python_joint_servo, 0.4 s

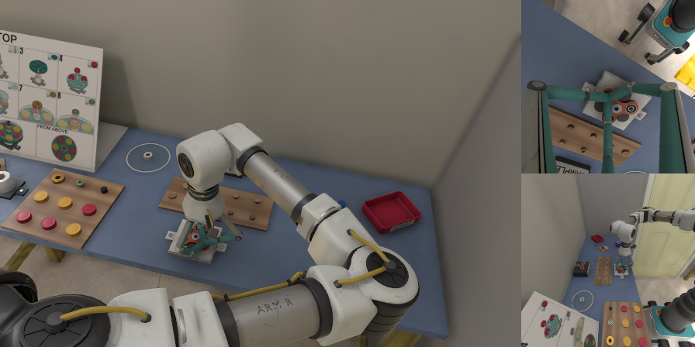R joints 80 57 -79 115 -100 91 143, 446 -190 797, 1 1 -100, -8 100 1, 0, tips 0 -4 164, 4 2 164, -4 2 164. Torso joints 261. Base. Camera -38 -403 1573, 70 15 -70, 28 -96 8
arm.servo_j([1.394, 0.994, -1.374, 2.014, -1.738, 1.586, 2.498])
arm.gripper.move(0.000)
arm.move_thumb(0.000, -0.004, 0.164)
arm.move_index(0.004, 0.002, 0.164)
arm.move_middle(-0.004, 0.002, 0.164)
torso.move(0.261)
base.move(0.000, 0.000, 0.000)

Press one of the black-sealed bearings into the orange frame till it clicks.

arm.servo_j([1.417, 0.948, -1.362, 2.025, -1.721, 1.630, 2.552])
arm.gripper.move(0.028)
arm.move_thumb(0.000, 0.016, 0.152)
arm.move_index(-0.021, -0.012, 0.148)
arm.move_middle(0.020, -0.012, 0.149)
